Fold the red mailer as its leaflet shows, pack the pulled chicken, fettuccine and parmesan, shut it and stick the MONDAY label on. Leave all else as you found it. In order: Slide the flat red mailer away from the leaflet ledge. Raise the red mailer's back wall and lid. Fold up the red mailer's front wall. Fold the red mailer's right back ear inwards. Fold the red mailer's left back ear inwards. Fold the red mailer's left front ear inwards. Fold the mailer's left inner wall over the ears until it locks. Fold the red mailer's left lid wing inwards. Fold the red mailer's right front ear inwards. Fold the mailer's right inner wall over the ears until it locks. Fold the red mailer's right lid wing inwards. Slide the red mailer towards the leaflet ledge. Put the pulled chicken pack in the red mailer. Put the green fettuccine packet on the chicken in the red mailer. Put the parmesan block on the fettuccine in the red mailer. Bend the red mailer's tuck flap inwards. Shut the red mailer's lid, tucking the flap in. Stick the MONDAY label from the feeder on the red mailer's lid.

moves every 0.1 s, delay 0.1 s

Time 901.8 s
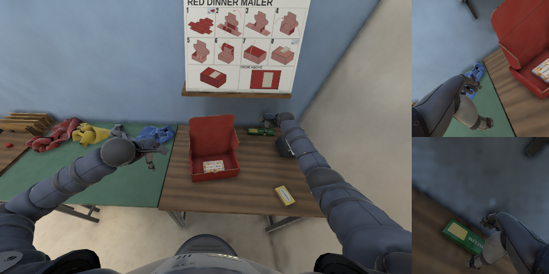C549 R589652403501599514506486599087t515496625i521598625m504598626r488599622l472597606e589603292 L447621326500600500505500400073t515497625i521409626m504410625r488409622l472409609e379598267 E501549

hold
hold
hold
R499501501
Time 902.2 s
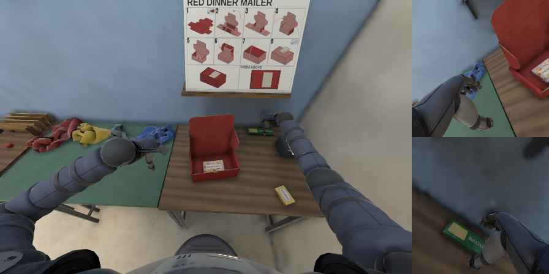C549 R589652403501599514506486599087t515496625i521598625m504598626r488599622l472597606e589604292 L447621326500600500505500400073t515497625i521409626m504410625r488409622l472409609e379598267 E501549

hold
hold
hold
R500502501t500504500i500495500m500496500r500496500l500496502
R499505502500501500500
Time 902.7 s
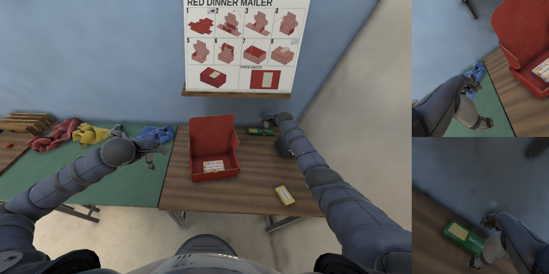C549 R588653403501599514506486599086t515496625i521598625m504598626r488598622l472597606e588603293 L447621326500600500505500400073t515497625i521409626m504410625r488409622l472409609e379598267 E501549

R498510504t500504500i500495500m500496500r500496500l500498501
R498515506500501500500t501500500i500499500m500500499r500496500
R498517506500501500500t500505500i500497500m500499499
R499517505t500502500i500499500m500498500
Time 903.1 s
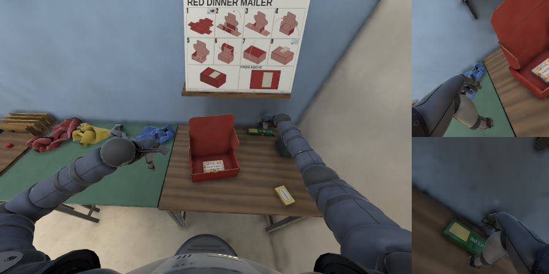C549 R588659405501599514508486599077t515501625i521592625m504594625r488592622l472593608e584602296 L447621326500600500505500400073t515497625i521409626m504410625r488409622l472409609e379598267 E501549

R499517503500501500500t500504500i500497500
R500516501t500499500i501500500
R500512500
R500508500i500501500
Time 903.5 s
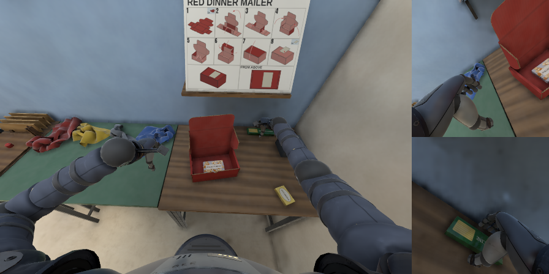C549 R587665406501599513509487599073t515503625i521590625m504592625r488592622l472593608e580601299 L447621326500600500505500400073t515497625i521409626m504410625r488409622l472409609e379598267 E501549

R500503500
hold
hold
Rt500503500i500496500m500496500r500496500l500496501
Ri500495500m500495500
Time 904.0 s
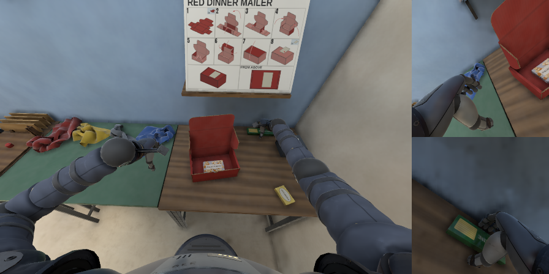C549 R587666406501599513509487599073t515502625i521590625m504591626r488591622l472592608e580600299 L447621326500600500505500400073t515497625i521409626m504410625r488409622l472409609e379598267 E501549

Rt500504500i500495500m500495500r500495500l500495501
Rt500504500i500495500m500495500r500495500l500493500
Rt500504500i500495500m500495500r500495500l500494500
Rt500505500i500495500m500495500r500495500l500495500
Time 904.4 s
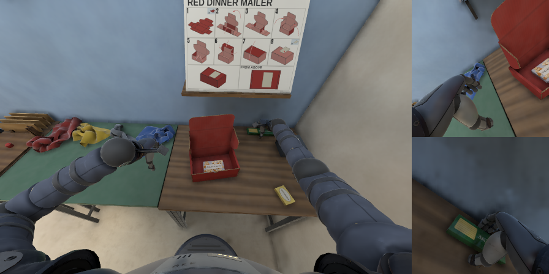C549 R587666406501599513509487599065t515504624i521584625m504584626r488585622l473584609e580600300 L447621326500600500505500400073t515497625i521409626m504410625r488409622l472409609e379598267 E501549

Ri500495500m500495500r500495500l500494500
Rt500505500i500501500m500495500r500495500l500494500
Rt500505500m500495500r500495500l500494500
Rt500505500m500495500r500495500l500494500
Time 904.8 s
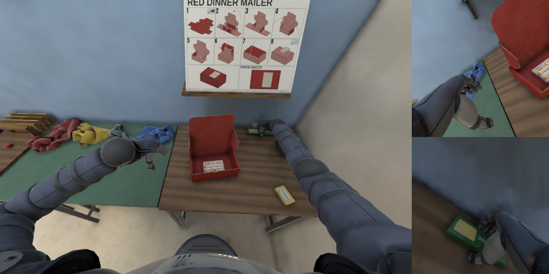C549 R587666406501599513509487599057t515508624i521581625m504579626r488579622l472577609e580600299 L447621326500600500505500400073t515497625i521409626m504410625r488409622l472409609e379598267 E501549

Rt500505500m500494500r500495500l500494500
Rt500506500m500494500r500495500l500495500
Rt500501500m500499500r500495500l500495500
Rt501507500i500497500m500499499r500499500l500504500
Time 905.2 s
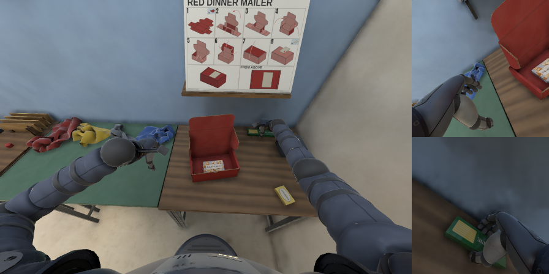C549 R587666406501599513509487599052t515511624i521582625m504573626r488574622l472570609e580600299 L447621326500600500505500400073t515497625i521409626m504410625r488409622l472409609e379598267 E501549

Rt501514499i500494500m500497499r500499499
Rt501519498i500492500m500496499
Rt500516498i500494499r500497499
Rt500517498i500493499m500490498l500497500
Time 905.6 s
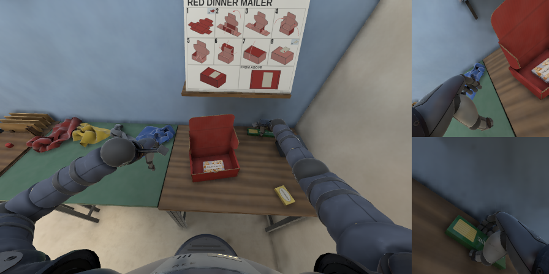C549 R587666406501599513509487599046t516515624i521576625m504575626r488575622l472574609e580600299 L447621326500600500505500400073t515497625i521409626m504410625r488409622l472409609e379598267 E501549

R500500500m500489498
R500495500
R500487499t499517497
R500475497501500500500
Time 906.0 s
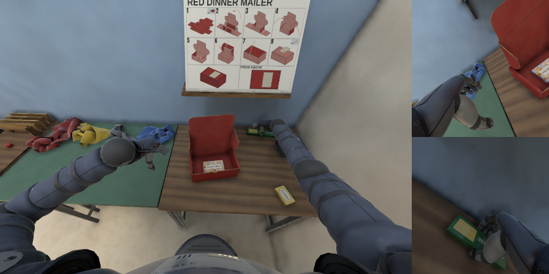C549 R587665406501599513509487599045t516514625i521575625m504573626r488574621l472571609e581601298 L447621326500600500505500400073t515497625i521409626m504410625r488409622l472409609e379598267 E501549

R500467493
R498462483502500500500
R496462472502499500500
R492470461502498500500t497518497e531515462
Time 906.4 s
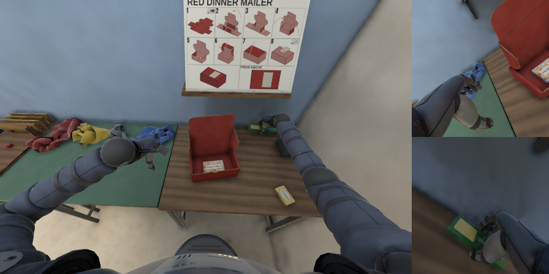C549 R587651401502599515509484598045t516514624i521575625m504573626r488574621l472571609e591607288 L447621326500600500505500400073t515497625i521409626m504410625r488409622l472409609e379598267 E501549

R488479454501497500500
R483489449500496500500
R481495446498496500500t506517498i500498500m500488496r500495499
R478498445498495501500t512517499m500487496r500497499
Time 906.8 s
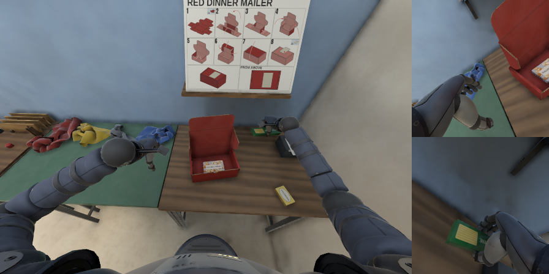C549 R581644382502598517504482598045t508515624i521573625m504576627r488576622l472571609e601613270 L447622326500600500505500400073t515497625i521409626m504410625r488409622l472409609e379598266 E501549

R478496446499495501500t505517498m500487496r500497500
R478497447498495501500t500517497i500496499
R479497447498495500500t498516497r500499500
R479497448499495500500i500495499m501487496r500499500
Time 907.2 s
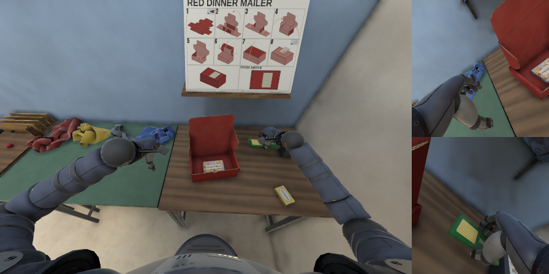C549 R572642359500599516497484599045t517515625i521575625m503575627r488573621l472571609e608615254 L447622326500600500505500400073t515497625i521409626m504410625r488409622l472409609e379598267 E501549

R479497448499495500500
R476497451499495501500
R471497457499495501500
R464498467499496500500t497517497r500499500
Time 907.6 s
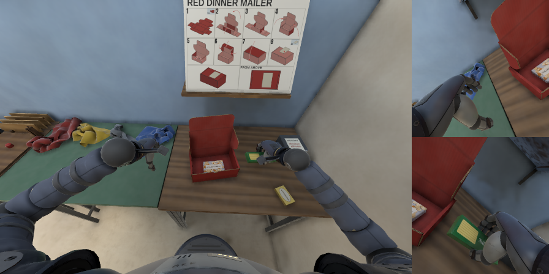C549 R562641338499599515490485598045t516515624i521575625m504575627r488573621l472571609e611615241 L447622326500600500505500400073t515497625i521409626m504410625r488409622l472409609e379598267 E501549

R457499475e482516501
R450499484499499500500
R446499490
R443499493
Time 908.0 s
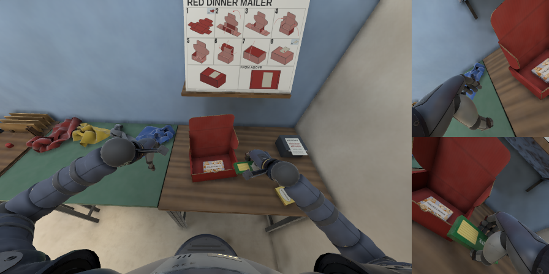C549 R544641328498599514487486598045t515515624i521574625m504575627r487573621l472571609e599624244 L447621326500600500505500400073t515497625i521409626m504410625r488409622l472409609e379598267 E501549

R443500494
R446500498
R451500505
R460502520
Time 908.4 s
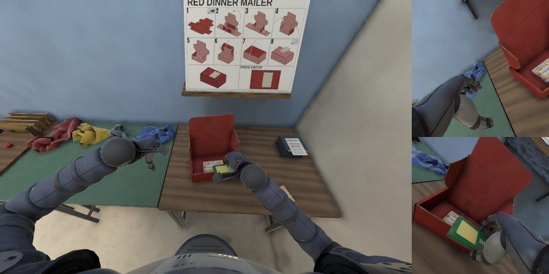C549 R520641327499599514487486598045t514515624i521574625m504575627r487573621l472571609e579632252 L447621326500600500505500400073t515497625i521409626m504410625r488409622l472409609e379598267 E501549

R470503535
R480503536
R489502527i499497500r500498500
R496500514
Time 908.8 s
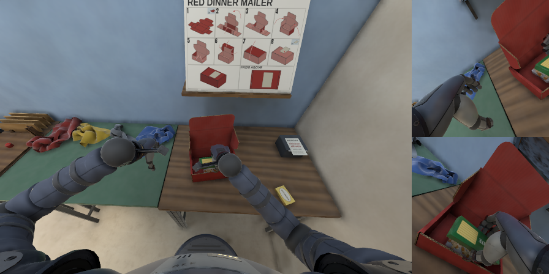C549 R509642339499599513487487598045t514515624i521574625m504575627r487572621l472571609e569631262 L447621326500600500505500400073t515497625i521409626m504410625r488409622l472409609e380598267 E501549

R499499504
hold
hold
R501507500
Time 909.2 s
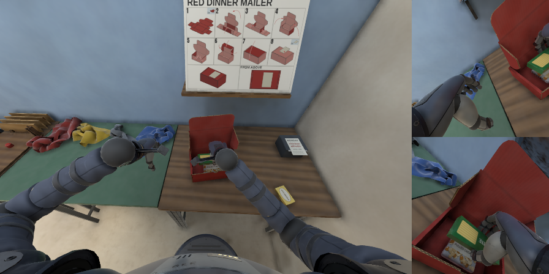C549 R508642342498599514487486598045t514515624i520575625m504575627r487572622l472571609e568631263 L447621326500600500505500400073t515497625i521409626m504410625r488409622l472409609e379598267 E501549

R501515500e506500495
R500526500500499500500
R500532500
R500531499
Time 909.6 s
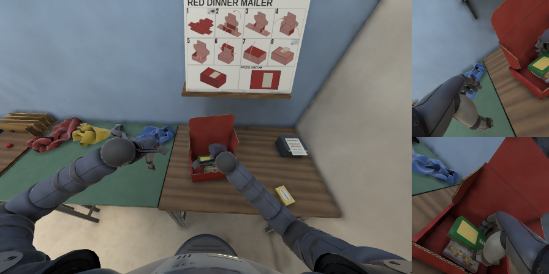C549 R508650342498599513486486598045t514515624i520575625m504575627r487572622l472571609e570632260 L447621326500600500505500400073t515497625i521409626m504410625r488409622l472409609e379598267 E501549

R500523500
R500515500
R500510499
R501507499t501517497m501487495
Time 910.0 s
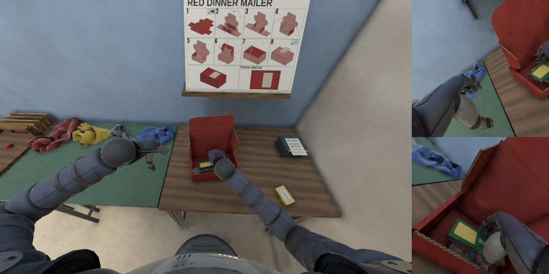C549 R508658342498599514486486598045t514515624i520574625m504575627r487572621l472571609e571632258 L447622326500600500505500400073t515497625i521409626m504410625r488409622l472409609e379598267 E501549

hold
hold
R500500501500500500500
hold
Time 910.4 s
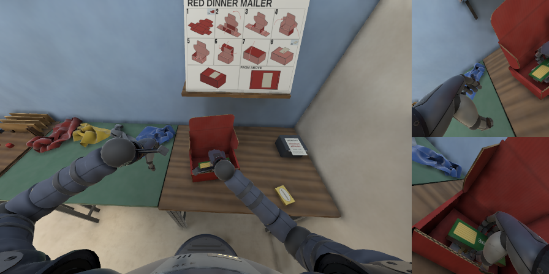C549 R508659342499599515486485598045t514514624i520574625m505574626r487572621l472571609e571633258 L447622326500600500505500400073t515497625i521409626m504410625r488409622l472409609e379598267 E501549

hold
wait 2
R500500500500500500500
hold
hold
